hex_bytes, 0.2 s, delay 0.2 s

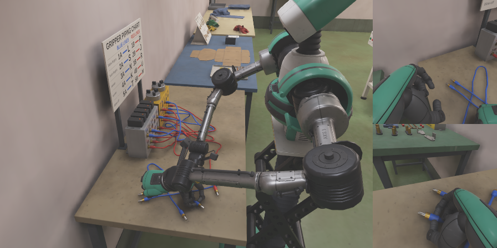R 37 819 734, 32 87 -37, -76 0 -65, 1, tips 18 35 106, 19 57 107, 7 44 71, -10 40 63, -21 39 57. L -85 638 655, 10 87 49, 98 1 -21, 13, tips 18 -27 106, 17 -67 108, 6 -43 74, -10 -40 66, -22 -39 59. Base. Camera 818, 0 53 85, 100 0 0

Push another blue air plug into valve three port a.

89D7E56747F5802860FFF7F27B482B7EE83F8398018017DC8017FE7E18028017F0800800800800800800DC1800800800800800800800800800800800800800800800800800800
